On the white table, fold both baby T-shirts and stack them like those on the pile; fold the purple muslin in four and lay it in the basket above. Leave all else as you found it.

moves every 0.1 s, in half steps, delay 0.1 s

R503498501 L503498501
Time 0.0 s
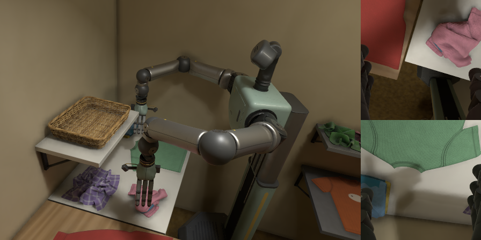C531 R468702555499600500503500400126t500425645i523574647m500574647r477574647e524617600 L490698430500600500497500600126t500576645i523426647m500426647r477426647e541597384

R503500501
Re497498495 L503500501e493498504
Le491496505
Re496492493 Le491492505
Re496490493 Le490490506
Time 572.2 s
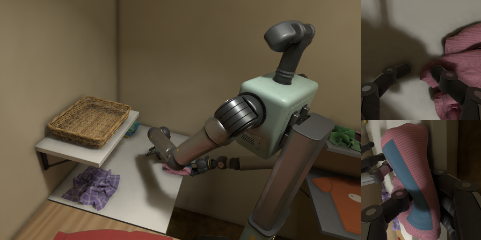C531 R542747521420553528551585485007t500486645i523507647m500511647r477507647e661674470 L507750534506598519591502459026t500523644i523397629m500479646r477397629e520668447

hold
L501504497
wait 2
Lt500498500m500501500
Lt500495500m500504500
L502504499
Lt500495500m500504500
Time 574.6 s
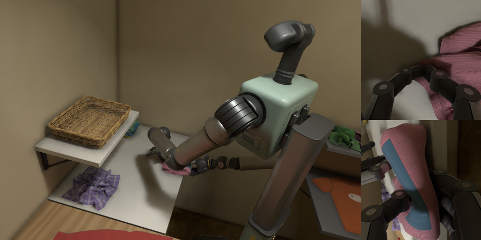C531 R542747521420553528551585485007t500486645i523507647m500511647r477507647e661674470 L507750535506598519591502459000t500510644i523400631m500498646r477401632e520668447

Li500506505r500506505
L499504498i500507505r500506505
Li500507504r500507505
Li500507504
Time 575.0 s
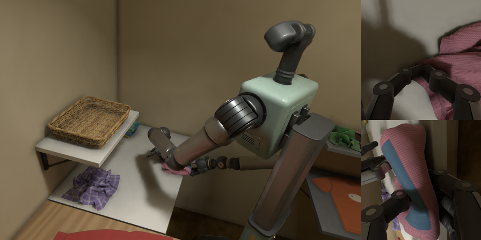C531 R542747521420553528551585485007t500486645i523507647m500511647r477507647e661674470 L507750534506598519591502459000t500509643i523408637m500498646r477407637e520668447

Li500507504
Li500506504r500502501
Li500506503r500502501
L501506497i500506503r500503502
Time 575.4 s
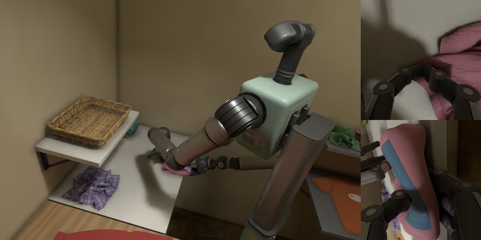C531 R542747521420553528551585485007t500486645i523507647m500511647r477507647e661674470 L507750534506598519591502459000t500509643i523416642m500498646r477412640e520668447

L501504497i500506503r500504502
hold
Lr500502501
Lr500503501
hold
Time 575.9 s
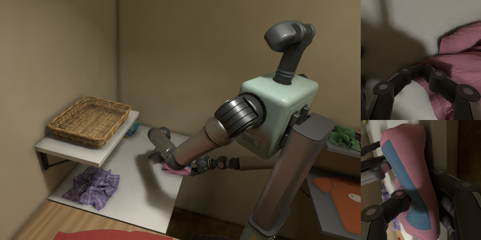C531 R542747521420553528551585485007t500486645i523507647m500511647r477507647e661674470 L507750534506598519591502459000t500509643i523422645m500498646r477418643e520668447

Lr500503501
Lr500504501
Lr500503501
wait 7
L500496500496500500500
L500492500492500502500
L500488500490500503500
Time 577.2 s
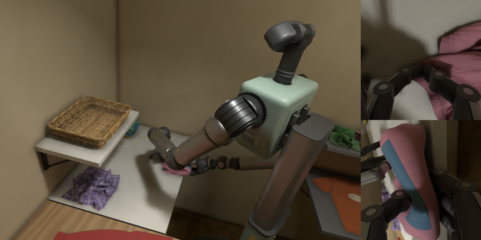C531 R542747521420553528551585485007t500486645i523507647m500511647r477507647e661674470 L507750534506598517591502459000t500509643i523422645m500498646r477422645e520668448

L503486501490502503500
L503488501494502501500
hold
hold
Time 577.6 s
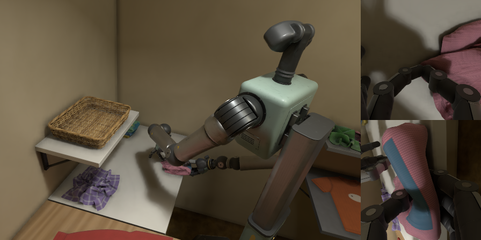C531 R542747521420553528551585485007t500486645i523507647m500511647r477507647e661674470 L507748535505599511591501458000t500509643i523422645m500498646r477422645e520666452

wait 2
Lt500477487i500503501m500534474r500504502
L504500500t500483491i500507503m500526482r500507503
Lt500489494i500507503m500517489r500507503
Lt500496498i500507503m500508495r500507503
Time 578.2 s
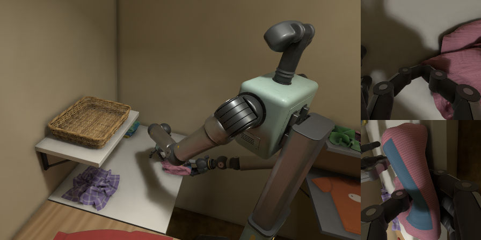C531 R542747521420553528551585485007t500486645i523507647m500511647r477507647e661674470 L507748535505599511591500458000t500509643i523425646m500498646r477425646e521666452

Lt500502500i500503501m500500499r500503501
Lt500491495i500492496m500516491r500492497
Lt500480489i500488495m500530479r500488495
Lt500478488i500489495m500532477r500489495
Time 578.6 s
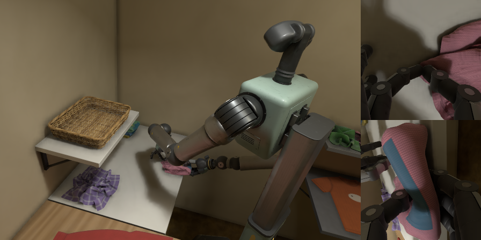C531 R542747521420553528551585485007t500486645i523507647m500511647r477507647e661674470 L507748535505599511591500458000t500510643i523429648m500497646r477429648e521666452

Lt500488493i500488494m500519487r500488493
Lt500504500i500486492m500497498r500484491
Lt500514502i500482489m500483502r500484490
Li500485489m500483502r500487491
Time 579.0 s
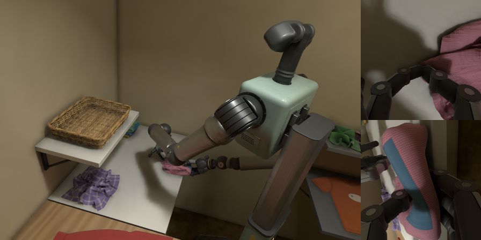C531 R542747521420553528551585485007t500486645i523507647m500511647r477507647e661674470 L507748535505599511591500458000t500509643i523413640m500496645r477412640e521666452

Li500490492
Lr500493494
Lt500502500m500498500r500496496
hold
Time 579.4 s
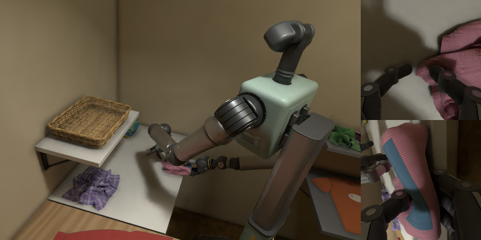C531 R542747521420553528551585485007t500486645i523507647m500511647r477507647e661674470 L507748535505599511591500458023t500521645i523398630m500480647r477400631e521666452

hold
Lm500501500
Lt500499501
hold
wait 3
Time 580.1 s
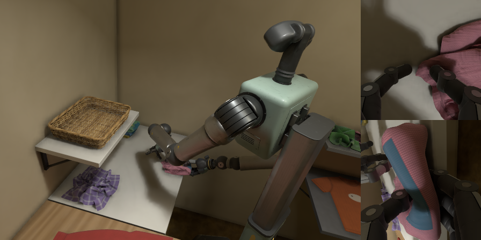C531 R542747521420553528551585485007t500486645i523507647m500511647r477507647e661674470 L507748535505599511591500458022t500521645i523398629m500481647r477397629e521666452

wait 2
L502488492503496501500t500502500m500498500
L504476486503492501500t500503500m500497500
L504472484504492500500
L504474484505492501500
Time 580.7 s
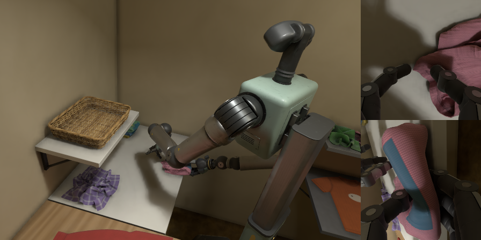C531 R542747521420553528551585485007t500486645i523507647m500511647r477507647e661674470 L508745533504599513592501462026t500522645i523398629m500479647r477397629e521667450

L506486478
L506494474
L505498472
L505498472
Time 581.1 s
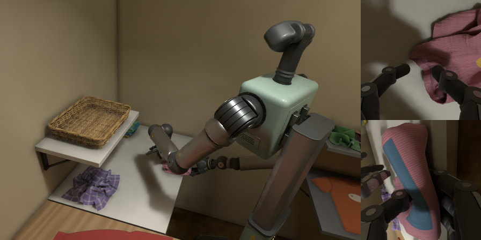C531 R542747521420553528551585485007t500486645i523507647m500511647r477507647e661674470 L509742528503599515593503464028t500524645i523398629m500478647r477397629e523670444

L506500471
L506500474
L505510481
L504518491
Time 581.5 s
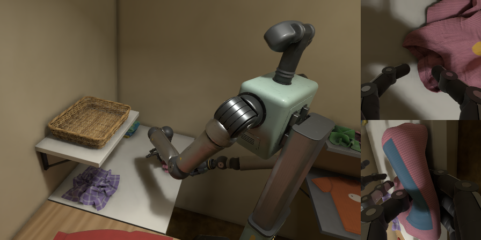C531 R542747521420553528551585485007t500486645i523507647m500511647r477507647e661674470 L509743523503599515593503464028t500524645i523398629m500478647r477397629e524672439

L504522495
L504522495
L502514496
hold
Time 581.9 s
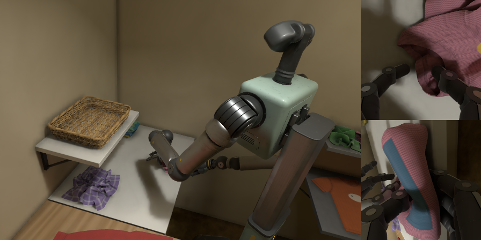C531 R542747521420553528551585485007t500486645i523507647m500511647r477507647e661674470 L510747522503599515593502464028t500524645i523398629m500478647r477397629e524673437

hold
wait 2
L503502498
L506506499
hold
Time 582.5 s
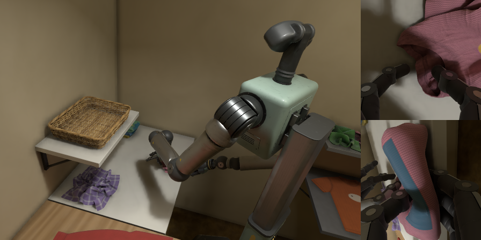C531 R542747521420553528551585485007t500486645i523507647m500511647r477507647e661674470 L510748522503599515593503464028t500524645i523398629m500478647r477397629e524673436

hold
Lt500500499
L502500499
hold
Lt500501500
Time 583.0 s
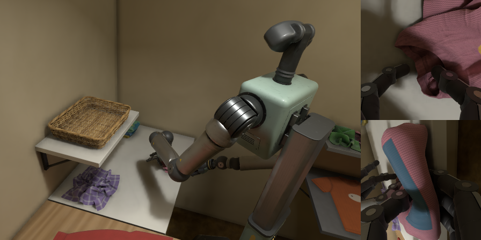C531 R542747521420553528551585485007t500486645i523507647m500511647r477507647e661674470 L510749522503599515593502464027t500523645i523398629m500478647r477397629e524673436

Lt500499500m500502500
Lt500496500m500505500
Lm500505500
Lt500496501m500505500
Lt500496501m500505500
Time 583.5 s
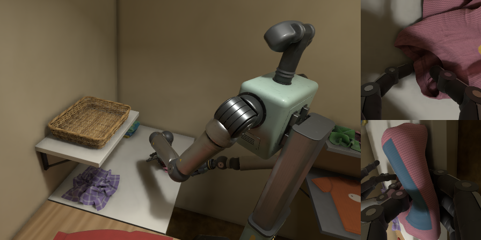C531 R542747521420553528551585485007t500486645i523507647m500511647r477507647e661674470 L510749521503599515593502464020t500520644i523398629m500482647r477397629e524673436

Lt500496500m500505500
Lt500495500m500505500
Lt500494500m500505500
Lm500505500
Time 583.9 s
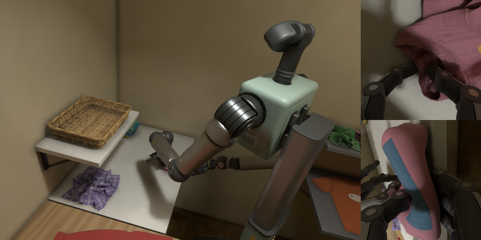C531 R542747521420553528551585485007t500486645i523507647m500511647r477507647e661674470 L510749521503599515593502464011t500516645i523398629m500487647r477397629e524673436

Lt500495500m500505500
Lt500495500m500506500
Lt500495500m500506500
Lt500495500m500506500
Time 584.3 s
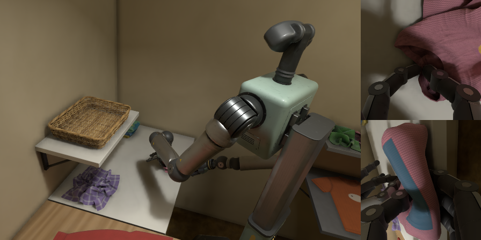C531 R542747521420553528551585485007t500486645i523507647m500511647r477507647e661674470 L510749521503599515593502464000t500511645i523398629m500493647r477397629e524673436

Lt500494499m500507499
Lt500495499
Lt500486494i500502502m500520490r500502502
Lt500476487i500506505m500535477r500505504
Lt500468480m500544465r500506505
Li500506505r500506505
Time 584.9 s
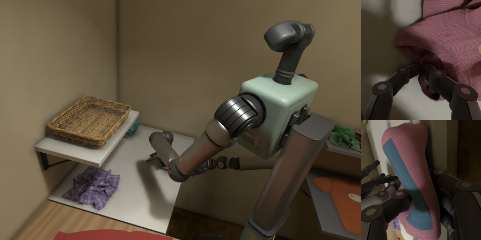C531 R542747521420553528551585485007t500486645i523507647m500511647r477507647e661674470 L510749521503599515593502464000t500510646i523399631m500494648r477399630e524673436

Li500506505r500506505
Lt500470481i500507505r500507505
Li500507505m500543467r500507504
Lr500507504
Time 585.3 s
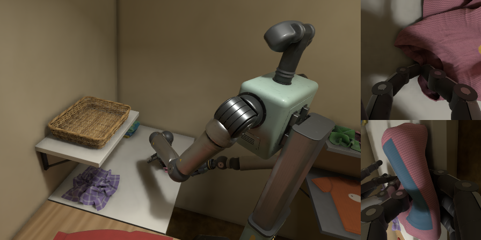C531 R542747521420553528551585485007t500486645i523507647m500511647r477507647e661674470 L510749521503599515593502464000t500509646i523407637m500494648r477407636e524673436

Li500505503r500507504
Lr500507504
Lr500507504
Li500503502r500506503
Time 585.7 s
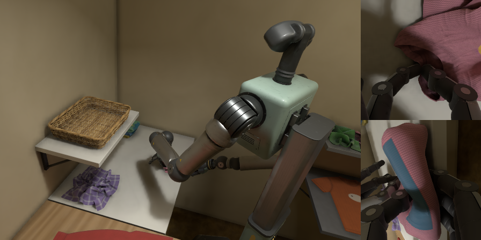C531 R542747521420553528551585485007t500486645i523507647m500511647r477507647e661674470 L510749521503599515593502464000t500509646i523413641m500495648r477415641e524673436

Li500504502r500505503
Li500503501
Lr500502501
Li500502501
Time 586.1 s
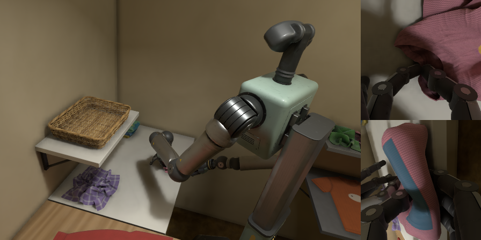C531 R542747521420553528551585485007t500486645i523507647m500511647r477507647e661674470 L510749521503599515593502464000t500509646i523417643m500495647r477421645e524673436

Li500504502
hold
hold
hold
Li500501500
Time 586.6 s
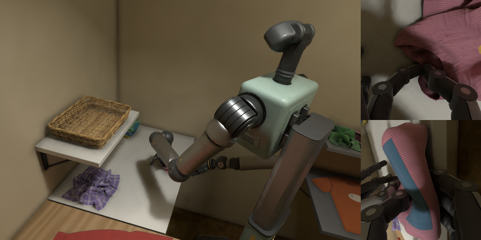C531 R542747521420553528551585485007t500486645i523507647m500511647r477507647e661674470 L510749521503599515593503464000t500509646i523422645m500495647r477422645e524673436

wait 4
R500496500t500500499i500502500m500499500r500502500 L502496503
R500494500t500489501i500514502m500512501r500515502 L500492507
R500492500t500475500i500523501m500523500r500526501 L499492510
R499494498t500471499i500527500m500528499r500530499 L499492510
R497494499t500478499m500523499r500523499 L500494507
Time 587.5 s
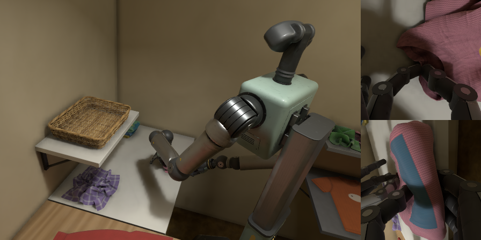C531 R542746521420553528551585485025t500477646i523518648m500520648r477518648e661674470 L510748523503599515593503464000t500509646i523422645m500495647r477422645e524672437

R502498499i500516499m500519499r500523499 L500494507
R506498499i500510499r500522499 L497494506501502502500
R510500497m500503500r500523499 L495496507
R511496498r500508500 L494498506502502503500
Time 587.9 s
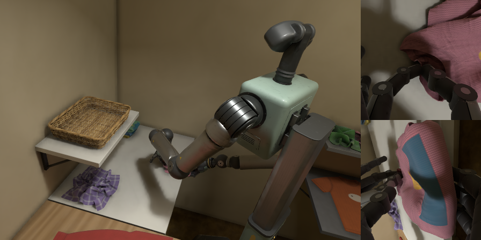C531 R542745521420553528551585484069t500457645i523540647m500543646r477540646e662673470 L509747525503599515593503464000t500509646i523422645m500495647r477422645e524672439

R511494498r500497501 L494498506502502503500
R512494497m500499500 L493498504503502505500
R511496496r500495501 L496498505
R511496496 L496498505500502504500
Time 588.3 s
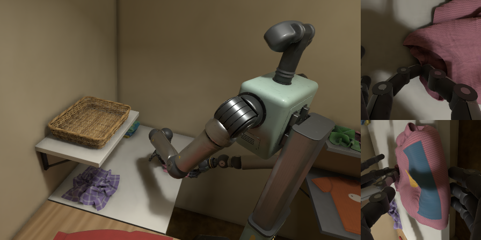C531 R543744521420553528551585485070t500456645i523543647m500543647r477546646e663673469 L508747526501599517592506462000t500509646i523422645m500495647r477422645e522671439

R510496497 L494496506500502504500
R511498498r500499500 L494498506500500504500
R509500499 L494498506502500503500
R508502498 L496498505503502505500
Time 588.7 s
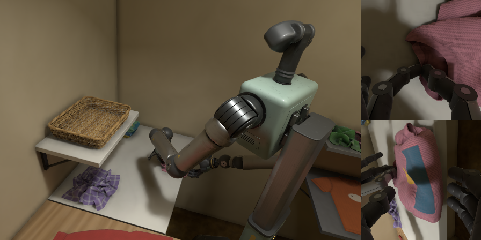C531 R545744520420553528551585485069t500456645i523543647m500543647r477543647e665672468 L506747527498599517592509462000t500509646i523422645m500495647r477422645e522671439

R508504498 L494498506
R510504497 L494498506500502504500
R508502498 L494496506500502504500
R508502498 L496498505500502504500
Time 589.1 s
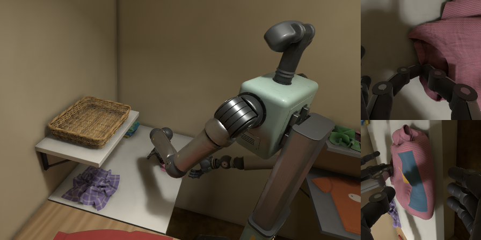C531 R547745520420553528551585485069t500456645i523543647m500543647r477543647e666672468 L505747529495598518591512461000t500509646i523422645m500496647r477422645e521670439

R508502498e497496490 L493498504503502505500
R510502497e491494484 L493498504
R507502496e492496486 L495498503502502503500
Re495498491
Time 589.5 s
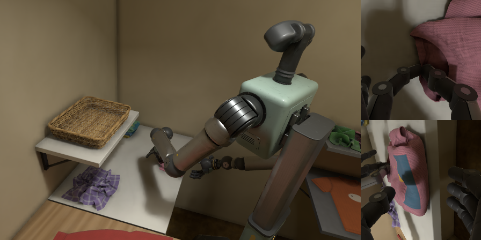C531 R548745519420553528551585485069t500456645i523543647m500543647r477543647e666671466 L503746530492598519590515460000t500509646i523422645m500496647r477422645e519670439

L501498502
hold
hold
hold
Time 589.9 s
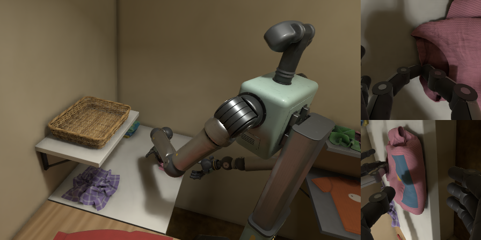C531 R549746519420553528551585485069t500456645i523543647m500543647r477543647e665670465 L502746531492598520590516459000t500509646i523422645m500496647r477422645e519670439

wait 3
R506494510509492495500t500501500i500499500m500499500r500499500 L486498504499500505500
R508488521517484490500t500504500i500495500m500496500r500496500 L472498507499500510500
R509484527521482488500t500505500m500492500r500492500 L465498511498500513500
R508484526522482490500t500505500i500495500m500495500r500495500 L467500510498502513500
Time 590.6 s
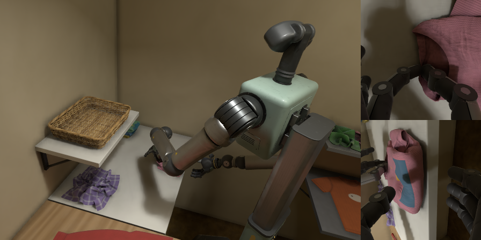C531 R550745521421554527555583493068t500457645i523542647m500542647r477542647e667671467 L499746531488597519589519459000t500509646i523422645m500496647r477422645e518669440

R510484525524482489500t500505500i500495500m500495500r500495500 L467500510500502512500
R510484525524482489500t500505500i500495500m500496500r500496500 L466500508500502512500
R510484525521482488500t500501500i500499500m500499500r500499500 L466498508500502512500
R511484526521482488500t500505500i500498500m500497500r500497500 L466498508499502514500
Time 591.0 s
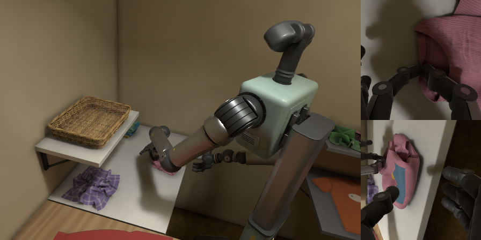C531 R551742527422557526561578514056t500462645i523536647m500536647r477536647e670672473 L492747534480596518587526458000t500509646i523422645m500496647r477422645e514666442

R510486525521482488500t500501500m500498500r500498500 L467500510498502513500e481482515
R508484526522482490500t500503500i500498500 L468498512500500512500e482482517
R509484527524482489500t500509498i500494499m500495499r500495499 L467498510500500512500
R510486525521482488500t500501500i500499500m500499500r500499500 L467500507500502512500
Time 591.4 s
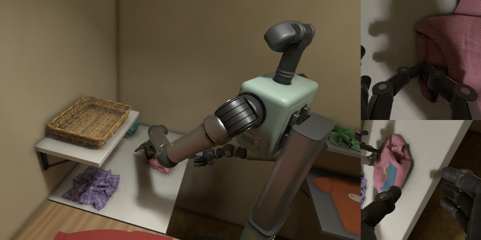C531 R553738533424560525565568535051t500464645i523534647m500533647r477534647e674673480 L483747536472594518584533457000t500509646i523422645m500496647r477422645e511663445

R505488525519480489500 L466498508503502512500
R498490529519478489500m500502500r500502500 L466498508504502511500
R496494530518478487500 L466498508506504510500
R496494530518478487500 L466500508508504509500
